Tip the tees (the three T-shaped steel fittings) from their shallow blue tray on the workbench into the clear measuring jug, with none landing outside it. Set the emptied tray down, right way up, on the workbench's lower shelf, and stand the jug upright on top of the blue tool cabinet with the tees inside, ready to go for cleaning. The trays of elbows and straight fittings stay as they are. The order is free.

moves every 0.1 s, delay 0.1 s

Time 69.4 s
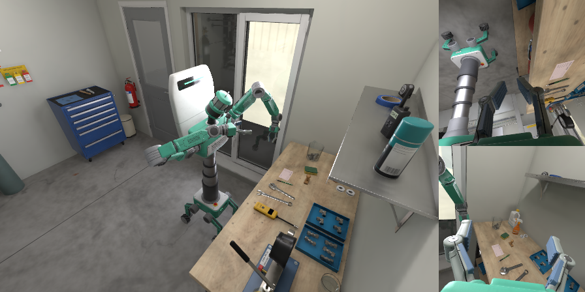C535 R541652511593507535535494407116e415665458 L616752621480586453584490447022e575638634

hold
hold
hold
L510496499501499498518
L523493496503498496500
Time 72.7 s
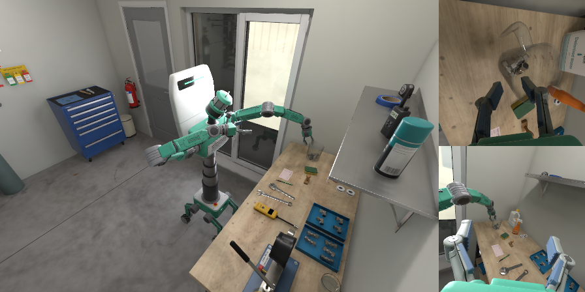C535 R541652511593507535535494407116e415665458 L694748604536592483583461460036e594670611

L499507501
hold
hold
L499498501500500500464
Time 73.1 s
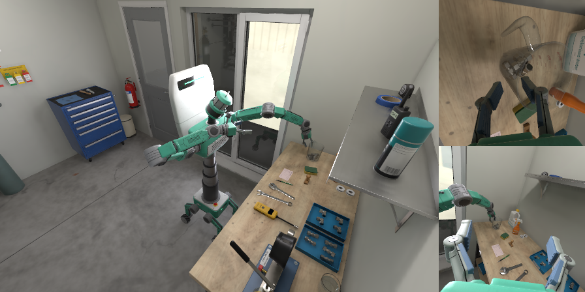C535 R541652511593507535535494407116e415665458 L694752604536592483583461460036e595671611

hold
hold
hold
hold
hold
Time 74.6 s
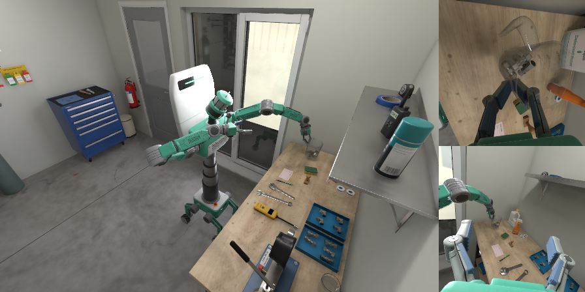C535 R542652511593507535535494407116e415666458 L689743606535592483583461459005e589663610

L462473510500503499500
L462473511499503499500
L461473511499503499500
L462474511500503499500
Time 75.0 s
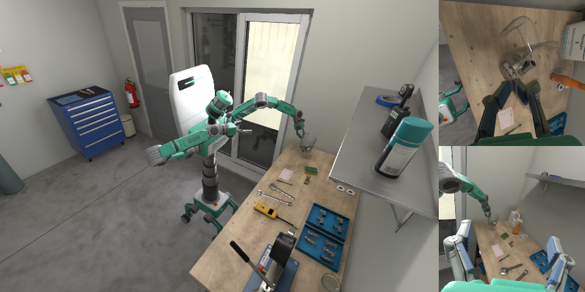C535 R541652511593507535535494407116e415666458 L673732610535592482581461456005e576649611

L464475510500503499500
L469478508
L476483507499502500500e481489501
L487490505e491495499
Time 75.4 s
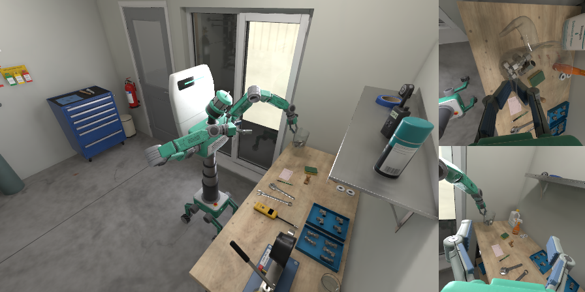C535 R541652511593507535535494407116e415666458 L658723614534592481579461453005e562638613

L496495502e498499500
Le501500500
L499497501499500498500
L499496501
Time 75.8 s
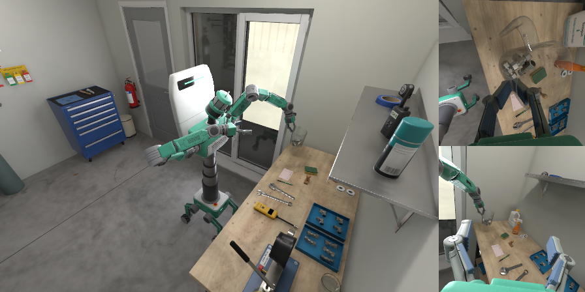C535 R541652511593507535535494407116e415665458 L655721615533592480579462452005e560637613

hold
hold
hold
B499500500
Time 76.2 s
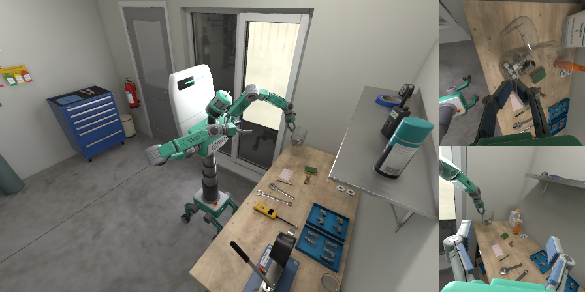C535 R541652511593507535535494407116e415665458 L655721615533592480579461452005e560637613

B496500501
B492499503
B487497504
B482496505
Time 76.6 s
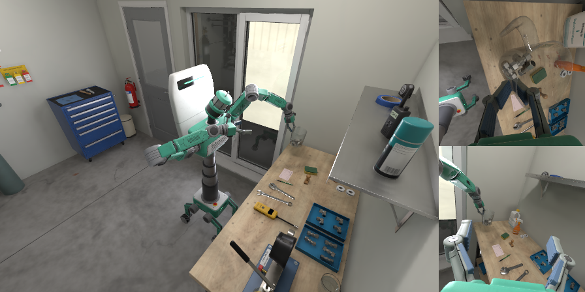C535 R541652512593507535536494407116e414665459 L654721616533592480579461452005e558637614

B478495506
B474494507
B470492509
B465492510
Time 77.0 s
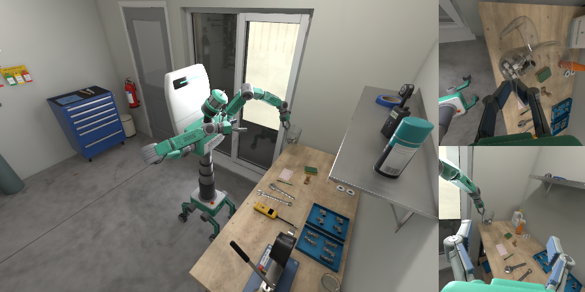C535 R533652517593507537537494407116e407665462 L645721623534592481580461454005e549637619

B462491511
B458490512
B454489513
B451489514
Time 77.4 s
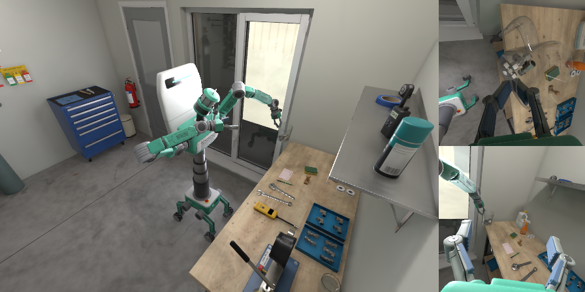C535 R520652525591507540540494409116e396665465 L628721635534592482581461456005e533637628

B448487516
B444486517
B441486517
B439486517
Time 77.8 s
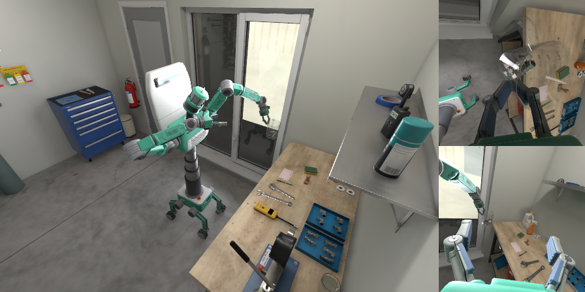C535 R502652536589507544545494411116e381665470 L605721651535592483583461460005e509637639

B437485518
B435484519
B432483520
B430483520
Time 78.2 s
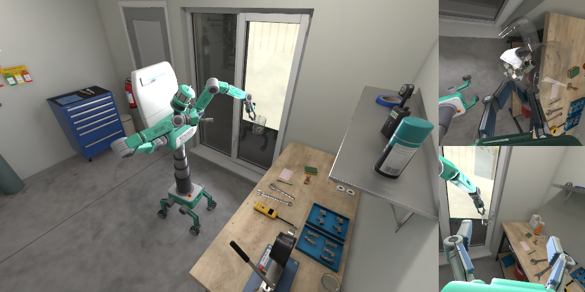C535 R479652547587507549549494413116e362665475 L575721668536592485585461465005e481637651

B429483520
B429483521
B428482521
B427482521
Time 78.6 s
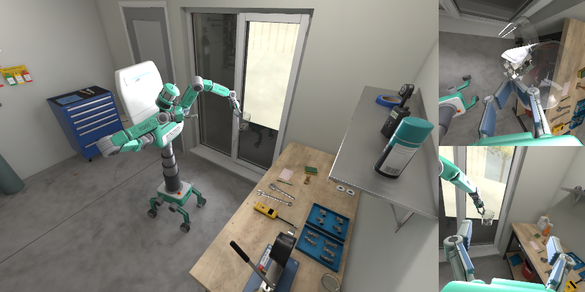C535 R452652559584507554555494417116e340665480 L541721685537592487587461470005e448637663

B427482521
B427482522
B428482521
B428482521
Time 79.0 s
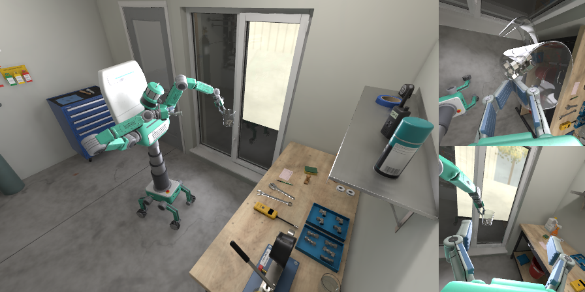C535 R424652569580507560560494420116e317665483 L504721701538592490589461476005e413637672

B428482521
B429483521
B430483520
B432484519
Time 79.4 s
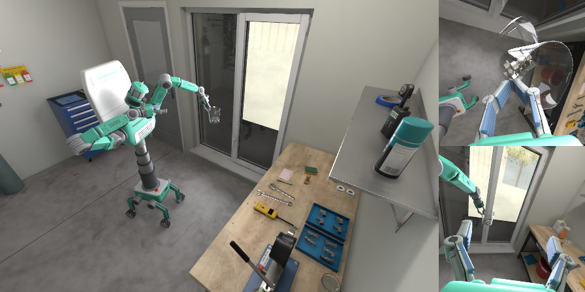C535 R396652577576507565565494424116e294665484 L467721714538592492590461481005e378637679

B435484519
B436484519
B438485518
B440486517
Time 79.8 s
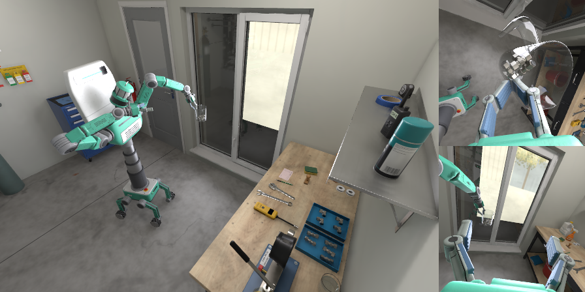C535 R369652583572507569569494428116e273665485 L433721724539592495591461487005e346637684

B444487516
B447487516
B450488515
B453489513
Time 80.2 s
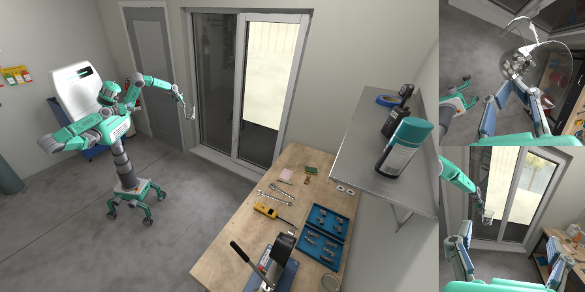C535 R346652587569507572573494432116e255665484 L402721730539592497592461491005e318637687

B457490512
B461490512
B465491511
B469493509
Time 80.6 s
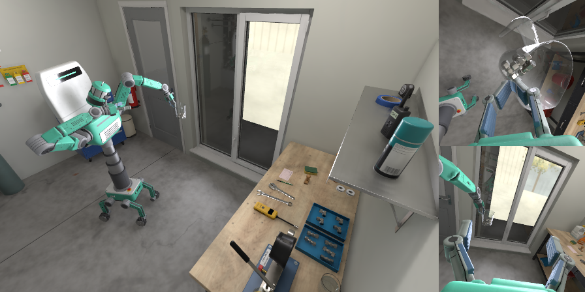C535 R328652589566507575575494435116e242665483 L379721735539592498592461495005e296637688

B473494507
B477495506
B481496506
B485497505
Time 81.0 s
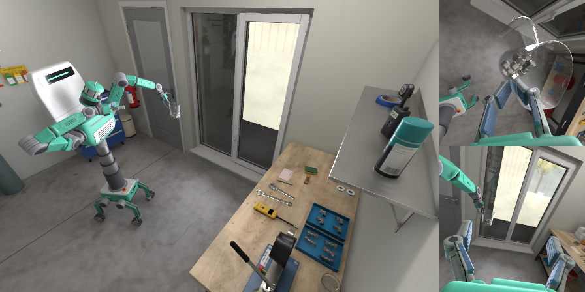C535 R316652590564507577577494436116e233665482 L364721736539592499592461497005e282637688

B490497503
B495498501
B499501502
B500506506
